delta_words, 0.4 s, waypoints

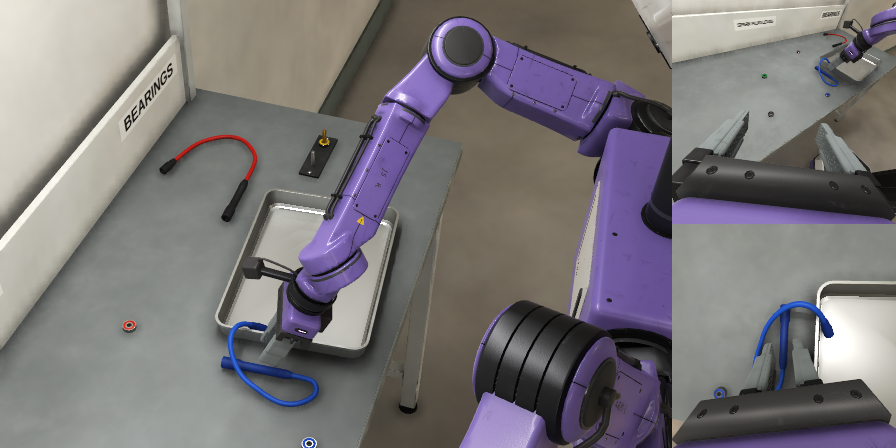R -73 1074 877, -42 91 1, 0 -2 100, 26. L -25 918 385, -45 53 72, 86 4 51, 94. Base. Camera 1985, 1 68 73, 100 -2 0

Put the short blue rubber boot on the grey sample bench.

R left 2 up 13 away 27 tipaway 1 ccw 23 tipright 9 L right 0 B500500500
